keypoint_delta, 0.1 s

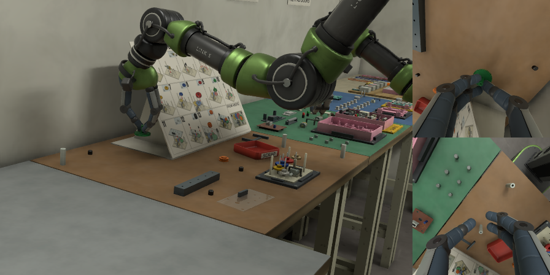R 327 273 1502, 0 100 0, 24 0 -97, 18, tips 0 -18 146, 12 16 146, -12 17 147. L -119 302 1251, 15 98 8, -95 12 30, 0, tips 0 8 145, 12 -9 147, -12 -4 146. Base. Camera 391, 2 25 97, 100 -9 0

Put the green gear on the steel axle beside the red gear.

R500500500499500504501500496t500500500i500500500m500499500 L570490503505499499504499495t500496499i500506498m500500500 B500500500
